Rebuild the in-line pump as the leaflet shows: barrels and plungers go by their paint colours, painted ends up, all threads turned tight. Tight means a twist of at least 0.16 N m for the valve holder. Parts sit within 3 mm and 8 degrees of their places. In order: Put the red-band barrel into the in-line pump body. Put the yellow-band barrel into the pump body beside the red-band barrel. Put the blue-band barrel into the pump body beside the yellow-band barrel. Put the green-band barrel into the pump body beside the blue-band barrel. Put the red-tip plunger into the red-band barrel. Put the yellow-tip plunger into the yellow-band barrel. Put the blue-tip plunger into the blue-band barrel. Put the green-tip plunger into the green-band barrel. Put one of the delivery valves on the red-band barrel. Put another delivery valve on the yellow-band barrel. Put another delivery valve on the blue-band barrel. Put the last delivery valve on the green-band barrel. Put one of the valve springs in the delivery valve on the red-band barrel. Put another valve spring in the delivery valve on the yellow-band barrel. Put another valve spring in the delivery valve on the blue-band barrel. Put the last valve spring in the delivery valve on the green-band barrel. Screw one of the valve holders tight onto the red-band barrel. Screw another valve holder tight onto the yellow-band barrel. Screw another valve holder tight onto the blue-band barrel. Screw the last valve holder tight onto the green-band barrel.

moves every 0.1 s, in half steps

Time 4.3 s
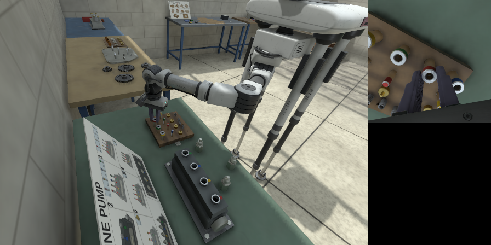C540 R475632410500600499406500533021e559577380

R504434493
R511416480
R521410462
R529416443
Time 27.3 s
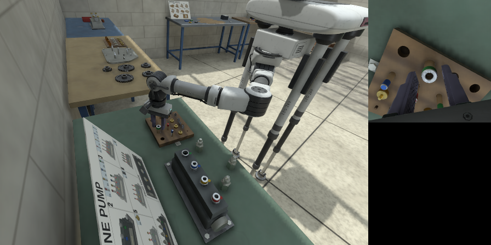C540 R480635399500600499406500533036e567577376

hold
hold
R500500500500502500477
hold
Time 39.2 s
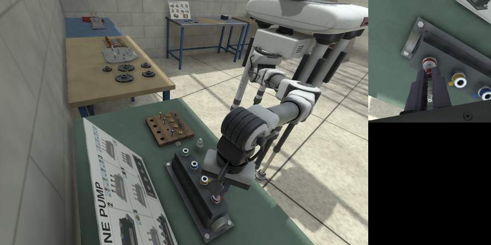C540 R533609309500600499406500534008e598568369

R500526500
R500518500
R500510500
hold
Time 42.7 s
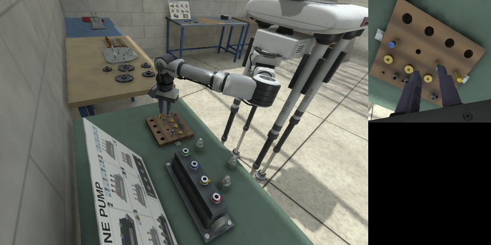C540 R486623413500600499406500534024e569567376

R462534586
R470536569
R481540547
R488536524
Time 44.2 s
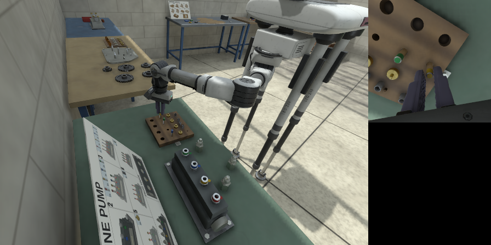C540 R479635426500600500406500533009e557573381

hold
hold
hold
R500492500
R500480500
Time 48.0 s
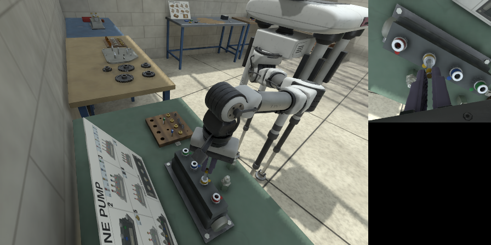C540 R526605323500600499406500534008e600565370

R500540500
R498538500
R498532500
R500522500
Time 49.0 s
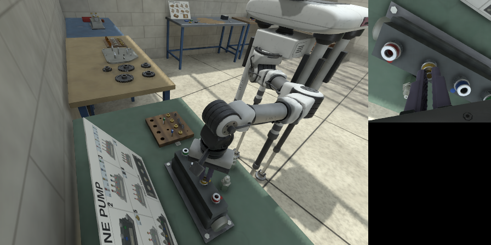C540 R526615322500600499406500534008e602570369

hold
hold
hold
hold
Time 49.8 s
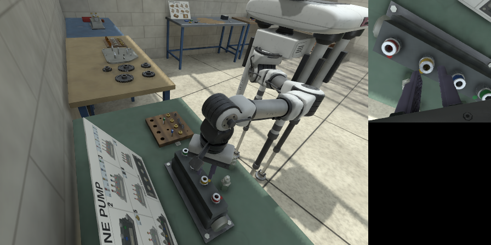C540 R525611325500600499406500534024e601568369

R475480566
R466492587
R461502598
R461510600
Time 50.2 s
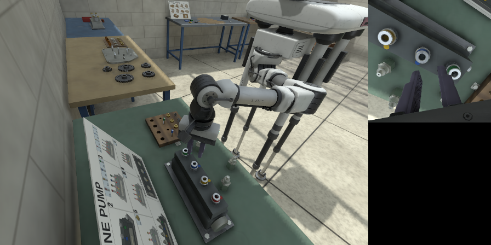C540 R517610344500600499406500534024e602567369

R461516600
R461520600
R461524600
R463528598
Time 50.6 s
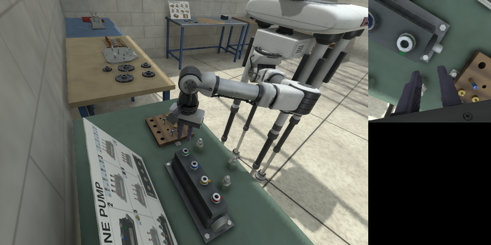C540 R508614366500600499406500534024e598568369

R464532596
R462536596e461518501
R463540592e456524502
R466544585
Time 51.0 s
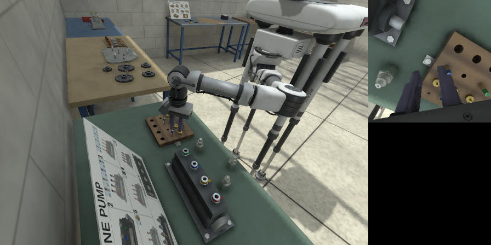C540 R500623386500600499406500534024e589571370

R474548570
R483552545
R491546523
R496532507
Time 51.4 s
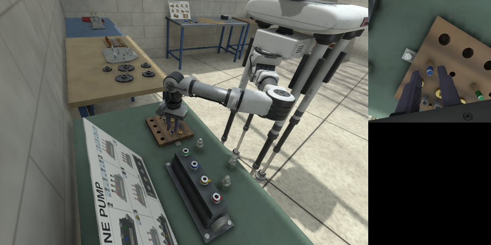C540 R497632394500600499406500533024e583576370

R500518502
hold
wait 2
R500500498500500500476
hold
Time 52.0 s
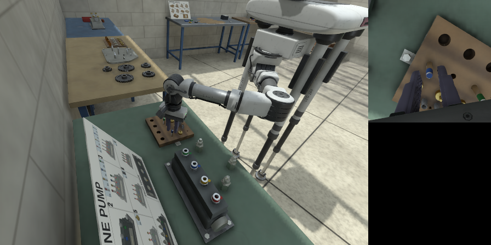C540 R497635394500600499406500533024e583577370

R500500500
hold
hold
hold
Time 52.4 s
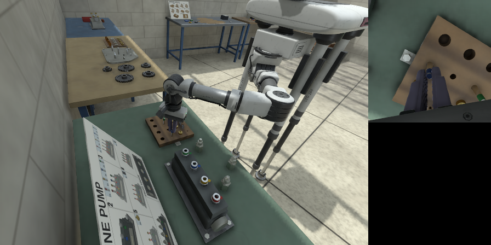C540 R497635394500600499406500533009e583577370

R500492500
R500480500
R501460494
R506434485
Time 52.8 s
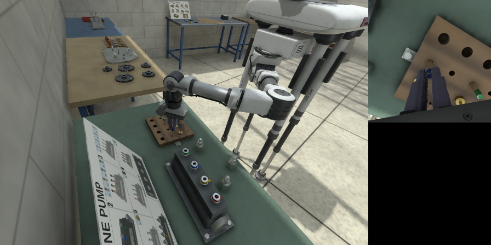C540 R497630394500600499406500534008e583575370

R512420466
R519420443
R527428426
R531436417
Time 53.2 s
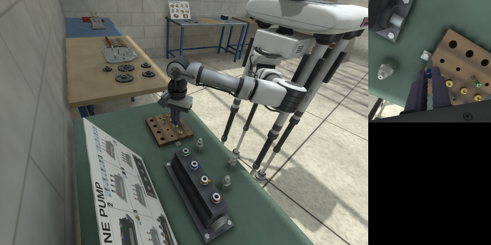C540 R501613383500600500406500534008e589567370

R533444409
R534450407
R532456405
R534460403
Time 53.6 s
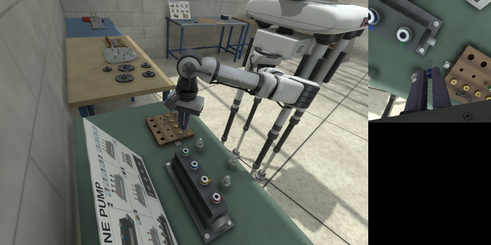C540 R508602363500600500406500534008e596563370

R534468403e521470507
R534476403e515470507
R532488413e508490502
R524506430e504504499
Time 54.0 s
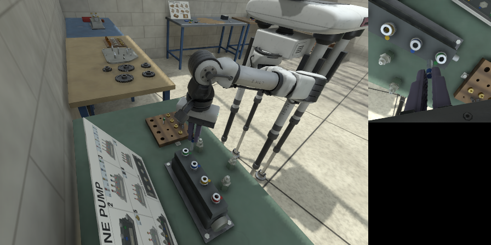C540 R516596343500600500406500534008e599558371

R517520453
R507522477
R501516494
hold
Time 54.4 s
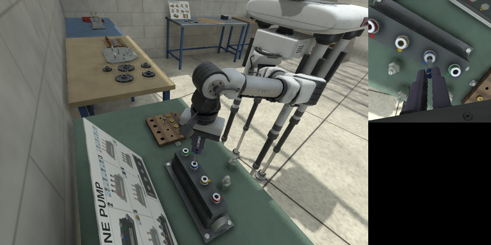C540 R518600336500600499406500534008e599560371

hold
hold
R500512500
R500524498
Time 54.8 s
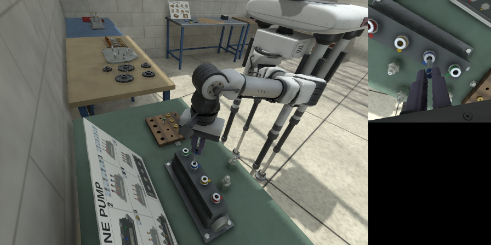C540 R518601336500600499406500534008e599561371

R500534498
R498540500
R500544502
R500544500
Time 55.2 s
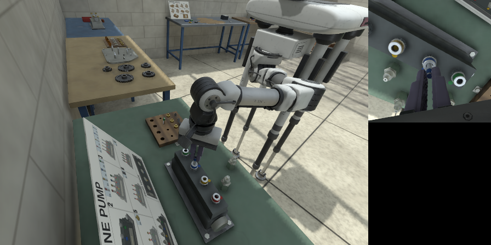C540 R518610336500600499406500534008e600565370

R500534500
R500520500
R500508500
hold
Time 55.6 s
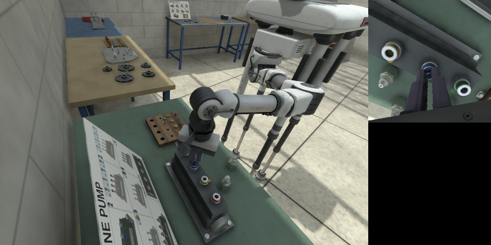C540 R518615336500600499406500534008e601568369

hold
hold
R500500500500500500516
hold
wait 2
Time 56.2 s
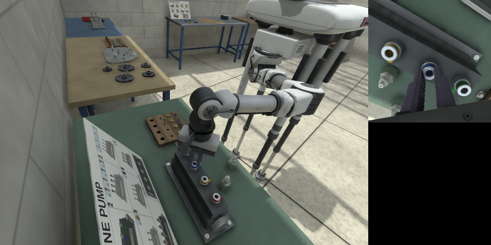C540 R518615336500600499406500534015e601568369

hold
hold
R500494500
R500482502
R493474515
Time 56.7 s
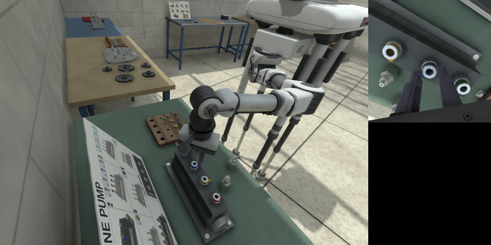C540 R518614336500600499406500534024e601567369

R484472535
R476480562
R466490585
R462500594
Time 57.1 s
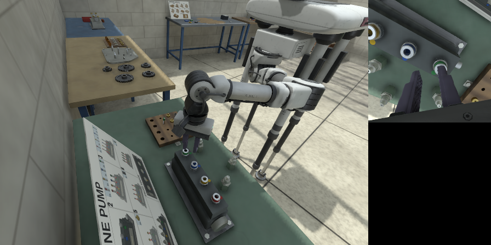C540 R513609349500600499406500534024e599564370

R461508598
R461512598
R461514598
R462518596
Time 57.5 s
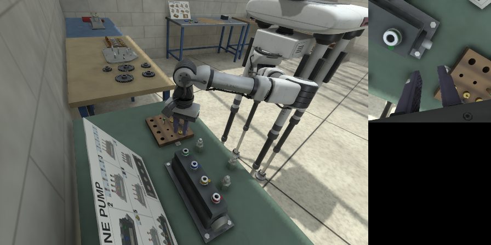C540 R504611370500600499406500534024e593563371

R462522596
R460526595
R462528594
R462530594
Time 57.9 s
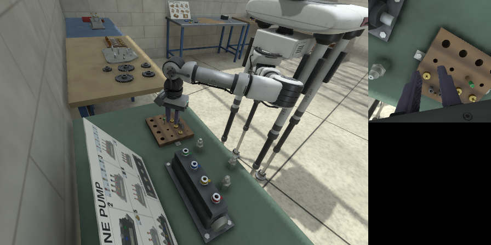C540 R496617391500600499406500534024e583564372

R462532594
R465536589
R467542581
R473546564
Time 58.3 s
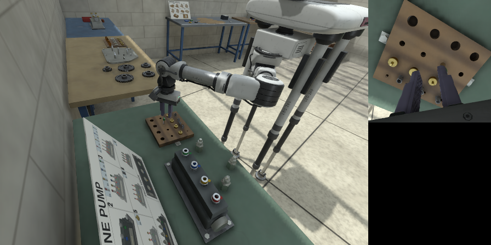C540 R488625410500600499406500533024e570567376

R484548542
R493540521
R496530507
R498518502
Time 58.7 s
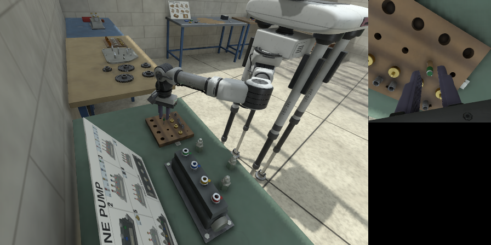C540 R485634416500600499406500533024e565571377

hold
hold
hold
R502500500500500502476
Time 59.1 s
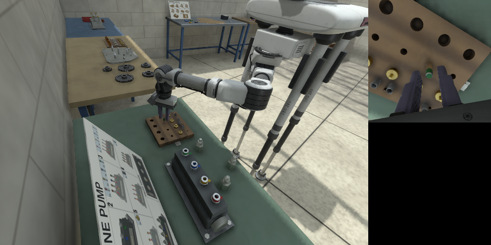C540 R485635416500600500406500533024e565572377

R502500498
R500500498500500500500
hold
R500500500
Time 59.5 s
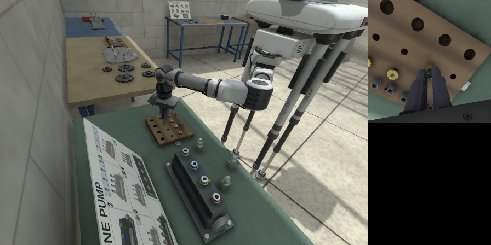C540 R485635415499600499406500534009e566572377

hold
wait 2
R500494500
R500482500
R501464494
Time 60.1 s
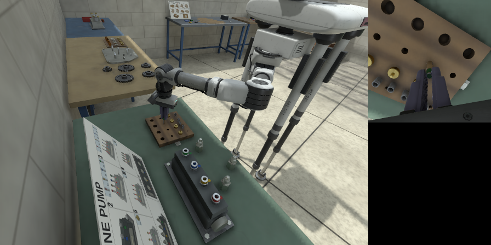C540 R485633416499600499406500534008e566571377

R505448487
R513440470
R521436443
R527438426
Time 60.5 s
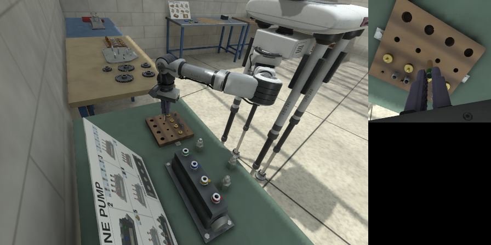C540 R488620409499600499406499534008e571565376

R531442417
R532448413
R535452411
R535454410
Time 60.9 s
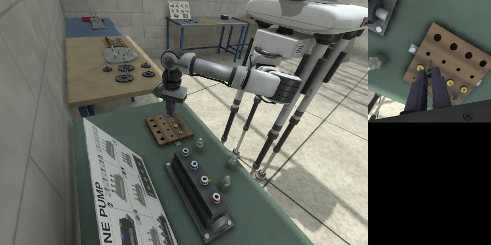C540 R495609390499600500406499534008e583561373

R533458409
R534462407
R536466406
R535470408
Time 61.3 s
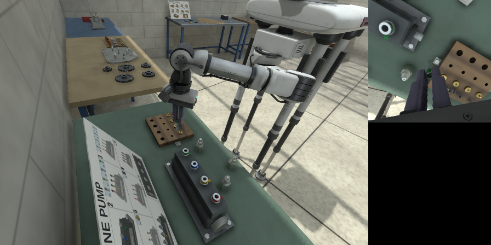C540 R503600370499600500406499534008e592559372

R533478409
R529490418
R525504434
R516514456
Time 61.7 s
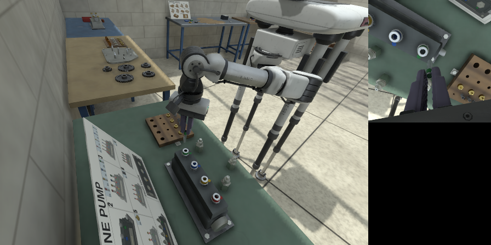C540 R510597352499600500406499534008e596559371

R506520481
R501516496
R500508500
hold
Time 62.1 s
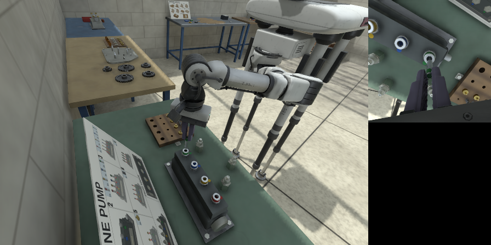C540 R511600350499600499406500534008e596560371

hold
R500510500498500502500
R500522500496500501500
R500534500
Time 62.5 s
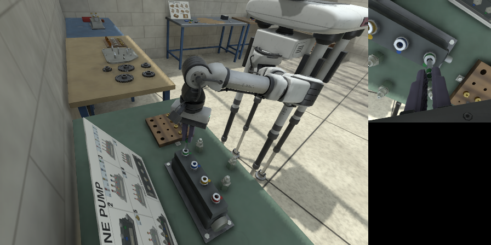C540 R511602350499600498406500534008e597561371

R500542502
R500546500
R500544500
R500532500
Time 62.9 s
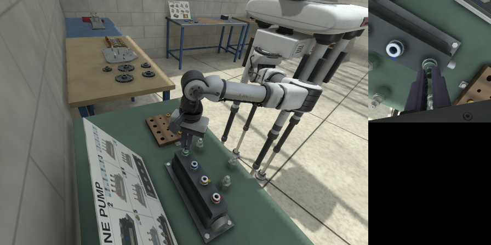C540 R511612350499600497406500534008e598566370

R500520500
hold
R500502500
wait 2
R500500500500500500525
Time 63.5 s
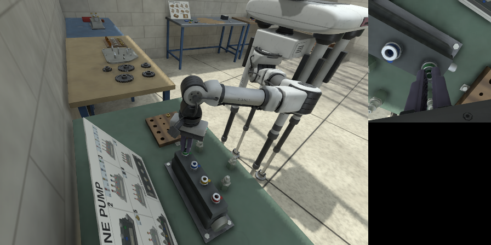C540 R511615350499600497406500534008e599567369

hold
hold
hold
hold
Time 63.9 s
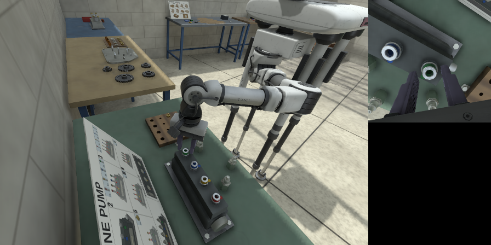C540 R511615350499600497406500534033e599567369

hold
R500494500
R500484500
R499482512
R499488533
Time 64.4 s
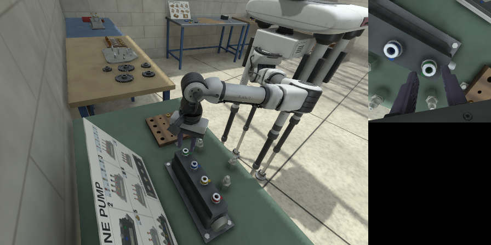C540 R511612351499600497406500534033e598566370

R496502554
R493516574
R492528588
R493534595502500500500
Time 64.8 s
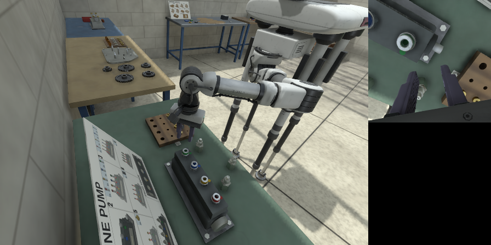C540 R509615366499600497406500534033e599566369

R493540595
R493544593502500498500
R492546590
R493548587
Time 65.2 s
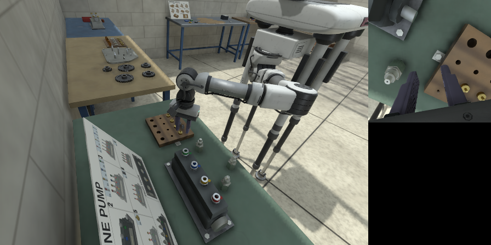C540 R508625386500600498406500533033e595569369

R495550575502500500500
R495548558
R495546538502500500500
R498544518
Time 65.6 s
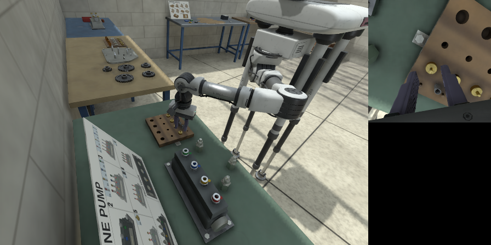C540 R506636399500600499406500533033e590573369

R501538504
R500528500
R500518500
hold
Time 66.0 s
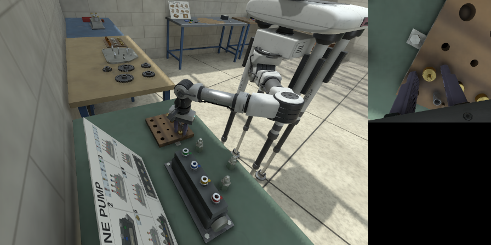C540 R506642400500600499406500533033e590577369

hold
hold
R500500498500500500478
hold
hold
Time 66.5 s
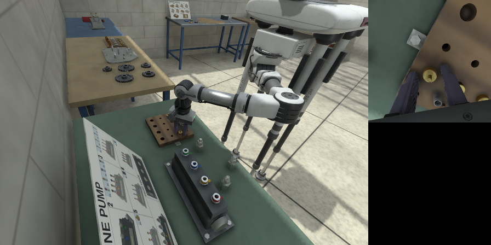C540 R506642399499600499406500533033e590577369

hold
hold
hold
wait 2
R500492500
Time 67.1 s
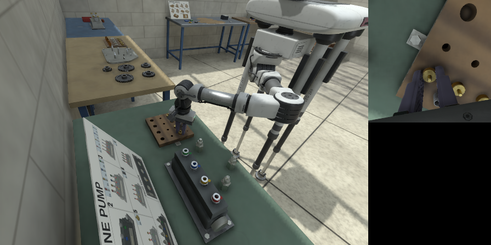C540 R506642399499600499406500533019e590577369

R500478500500500500490
R503460488
R510442465
R518434440
